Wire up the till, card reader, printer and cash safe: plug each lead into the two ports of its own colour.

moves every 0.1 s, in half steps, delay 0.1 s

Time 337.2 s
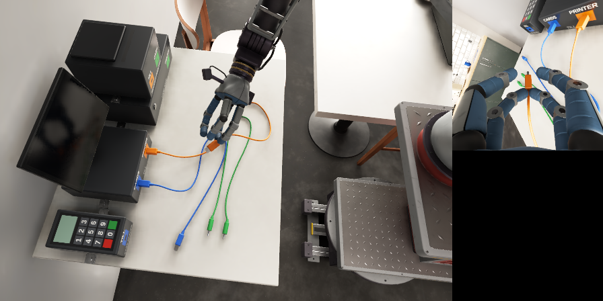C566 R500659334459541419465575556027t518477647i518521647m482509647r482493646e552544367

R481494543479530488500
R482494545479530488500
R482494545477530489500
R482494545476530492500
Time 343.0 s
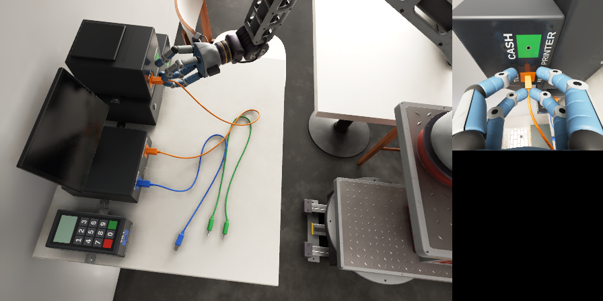C566 R468655376409505458504600504027t518477647i518521647m482509646r482493646e552565381

hold
R499500498
R499500498
hold
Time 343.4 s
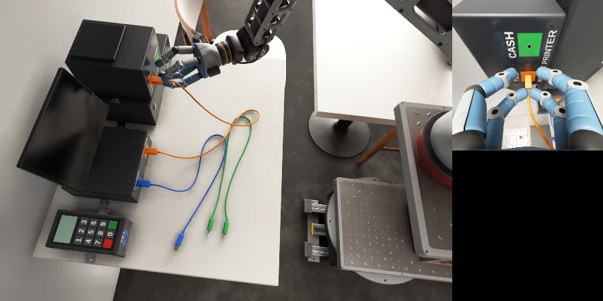C566 R468655375409504459503600504027t518477647i518521647m482509646r482493646e552565380

hold
hold
Rt500504500i500497500m500482489r500516489
Rm500513500r500484501
Rm500515500r500481501
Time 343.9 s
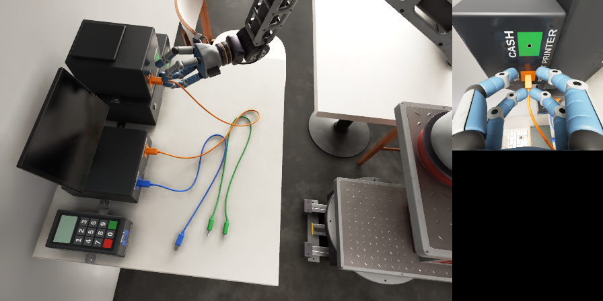C566 R468655375409504459503600504024t518479647i518520647m482510646r482493646e552565380

Rm500515500r500481501
R506500504m500505501r500494501
R517500507m500498500r500503500
R532494515m500496501r500506500
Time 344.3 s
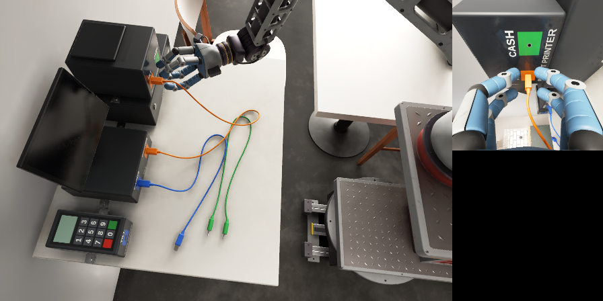C566 R469655375409504459503600504021t518481647i518518647m482523646r482476647e552565380

R549484522
R552468523m500498500
R541452520
R526456512
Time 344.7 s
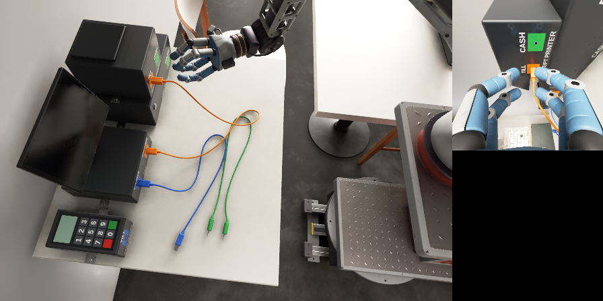C566 R479650379409504460503600504021t518481647i518518647m482519647r482481646e557560384

R512476505
hold
hold
hold
R498498496511490499500
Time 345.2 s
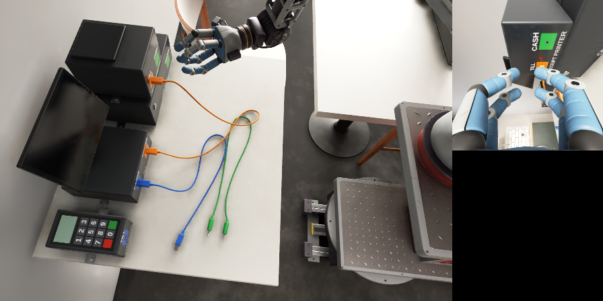C566 R481646381409504459503600504021t518481647i518518647m482519647r482482646e560554385

R499496489519480497500
R500492478523474497500
R501492466526472498500
R502492459529472499500
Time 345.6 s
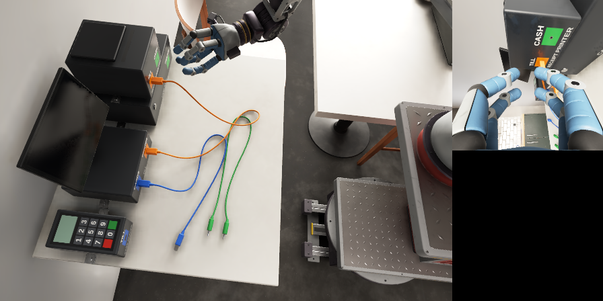C566 R481645378414510450503599515021t518481647i518518647m482519647r482482646e561552384

R504490455527472500500
R507492452525472501500
R506494450526472503500
R507496447527470504500
